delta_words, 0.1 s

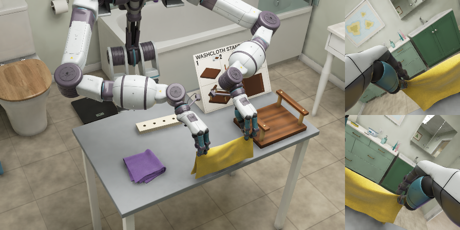R 149 1255 1282, 18 92 -34, 42 -39 -82, 0, tips 22 45 152, 34 63 154, 7 61 154. L 351 1256 1384, 19 92 -33, -45 38 81, 0, tips 21 -46 153, 34 -62 155, 8 -64 154. Base. Camera 2221, 2 64 77, 100 -2 0

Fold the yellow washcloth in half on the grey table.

R right 0t502523491i497488495m501490494 L right 0t504473489i495514494m499511494 B500500500
